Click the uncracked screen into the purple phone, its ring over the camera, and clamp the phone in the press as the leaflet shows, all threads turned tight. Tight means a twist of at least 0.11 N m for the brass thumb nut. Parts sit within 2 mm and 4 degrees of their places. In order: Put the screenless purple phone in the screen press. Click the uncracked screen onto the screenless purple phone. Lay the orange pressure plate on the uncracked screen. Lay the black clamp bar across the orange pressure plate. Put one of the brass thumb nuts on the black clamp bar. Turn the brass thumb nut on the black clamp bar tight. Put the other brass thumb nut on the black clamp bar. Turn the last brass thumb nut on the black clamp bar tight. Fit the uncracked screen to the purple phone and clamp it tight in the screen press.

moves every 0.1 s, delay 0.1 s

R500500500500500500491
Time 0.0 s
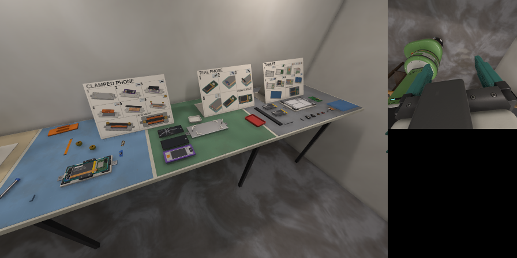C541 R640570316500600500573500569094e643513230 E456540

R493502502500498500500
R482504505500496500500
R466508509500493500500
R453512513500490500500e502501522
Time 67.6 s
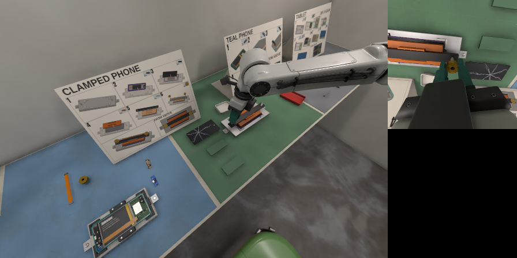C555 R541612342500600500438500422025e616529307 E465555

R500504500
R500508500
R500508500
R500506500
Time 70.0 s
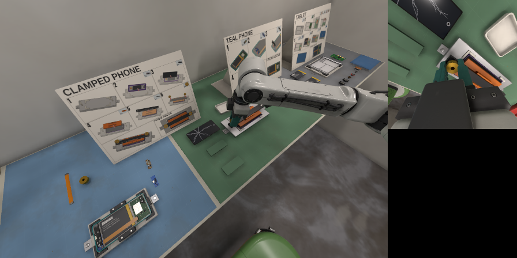C555 R541617341500600500531500595025e616559299 E465555

R501500500500558500500
R501500499500557500500
R501500499500557500500e498507497
R500500499500557500500e499502499
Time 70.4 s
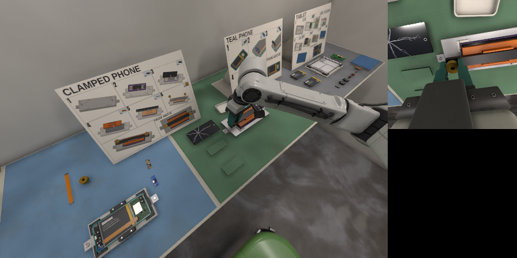C555 R541617341500600500591500541025e614567297 E465555

R500500500500557500500e501496501
R500500500500557500500e500502499
R501500500500557500500e501498501
R500500500500557500500e500502499
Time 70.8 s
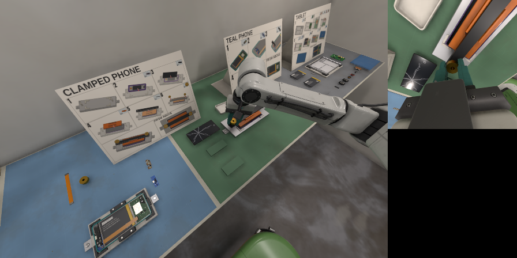C555 R541617341500600500596500471025e614567297 E465555

R500500500500557500500e501497501
R500500500500557500500e499503499
R500500500500553500500
R501500500500535500500
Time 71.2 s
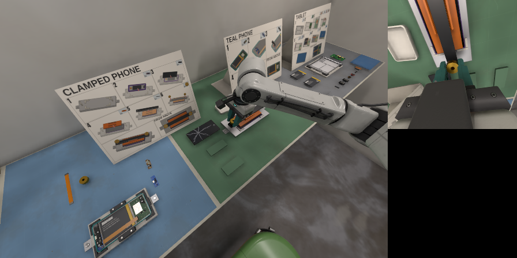C555 R541617341500600500544500410025e614567297 E465555

Re499504498
hold
hold
R500500500500500500512
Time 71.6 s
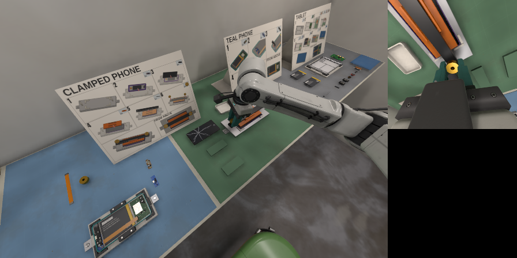C555 R541617342500600500524500403025e613570296 E465555

hold
hold
hold
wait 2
R500499499500496500500
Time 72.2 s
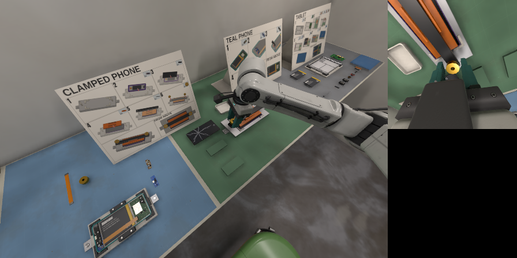C555 R541617342500600500524500403037e613570296 E465555

R500499499500477500500
R500500500500456500500e507481506
R500500500500445500500
R500500500500443500500e507476508
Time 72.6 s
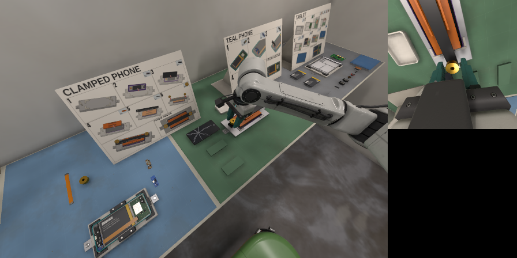C555 R541617341500600500553500415037e614566297 E465555

R500500499500442500500
R501499500500443500500
R501499499500443500500e504477506
R500499500500443500500
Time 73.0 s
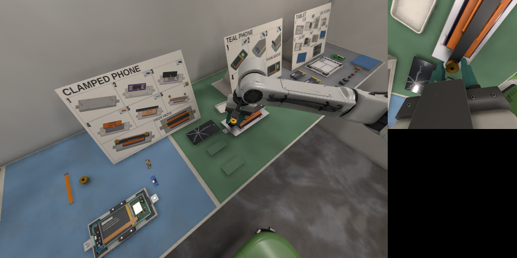C555 R541617341500600500598500482037e617557300 E465555

R500499500500443500500
R500500500500443500500
R500500500500443500500e499480507
R500500500500443500500
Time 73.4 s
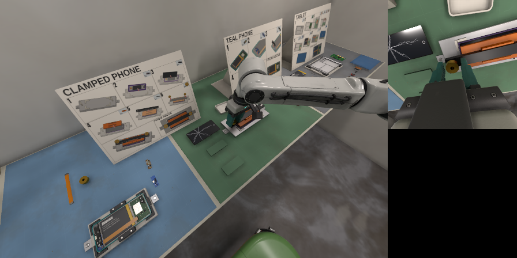C555 R541617341500600500574500568037e618547303 E465555

R500499500500443500500
R500499500500443500500e498480506
R500499500500442500500
R500500500500442500500
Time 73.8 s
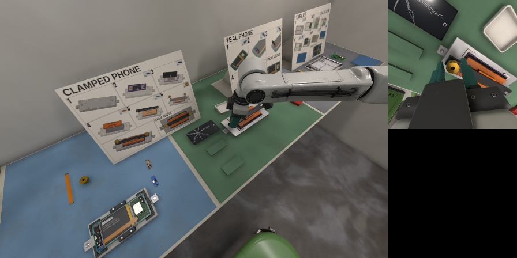C555 R541617341500600500511500599037e617540305 E465555

R500500500500443500500
R500499500500443500500e498482504
R500499500500443500500
R500499500500443500500
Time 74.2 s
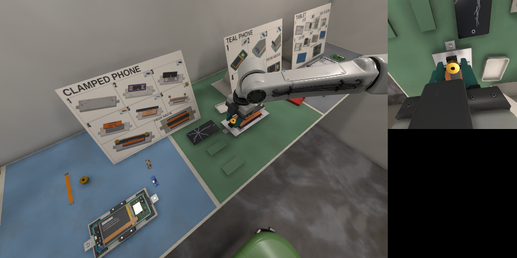C555 R541617341500600500434500575037e616534307 E465555

R500500500500443500500
R500500499500443500500e497484504
R500500499500443500500
R500499500500443500500
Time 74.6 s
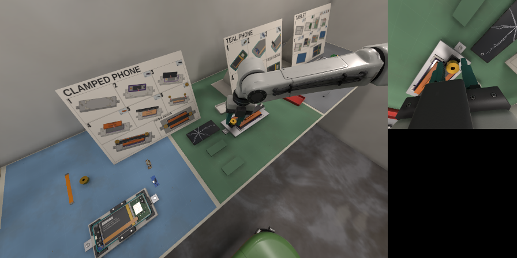C555 R541617341500600500400500492037e614526309 E465555

R500499500500443500500e496485503
R500500500500446500463
R500499500500465501500
hold
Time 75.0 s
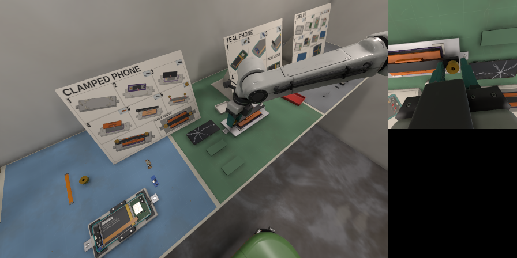C555 R541617341500600500429500429037e612521310 E465555

hold
hold
R500500500
R500500500500504500500
